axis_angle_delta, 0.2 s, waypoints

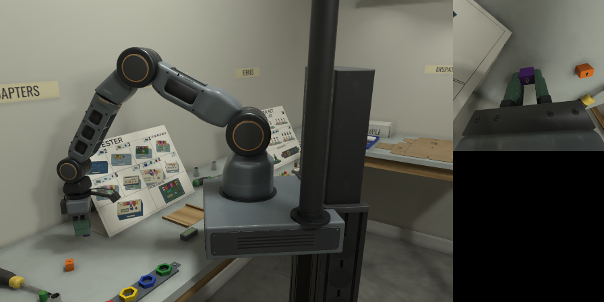R 534 -69 54, 0 0 -100, -21 98 0, 23. Base. Camera 184 841 540, -8 -96 -28, -100 8 -1

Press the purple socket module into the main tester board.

position: -4.2 -1.5 3.9; rotation: 0.24 0.97 0.03 0.1; gripper: 0.0
base: 0.0 0.0 0.0
